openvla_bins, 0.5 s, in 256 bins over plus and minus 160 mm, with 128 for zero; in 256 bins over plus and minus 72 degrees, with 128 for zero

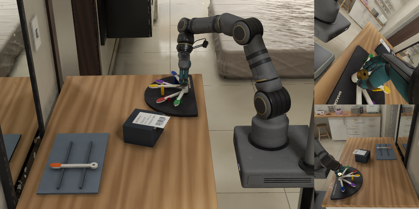R 111 -94 2023, 3 86 51, -25 50 -83, 33, tips 13 17 104, 20 62 105, 6 62 105. Base. Camera 1852, -3 -86 -50

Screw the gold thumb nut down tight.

128 129 129 127 121 124 34 129 133 127 128 124 128 128 125 128 128 128 128
